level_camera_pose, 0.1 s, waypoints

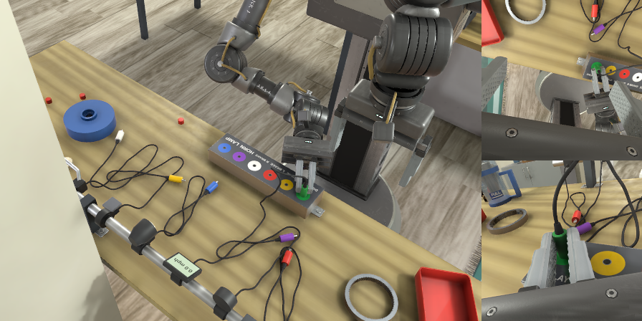R 172 765 625, -13 10 -99, -99 1 14, 13. L 225 517 481, 0 100 0, -81 0 58, 110. Base. Camera 826, 3 74 67, 100 -4 0
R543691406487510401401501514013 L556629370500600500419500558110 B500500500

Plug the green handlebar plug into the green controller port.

R543691406487513402401500513024 L556630370500600500419500558110
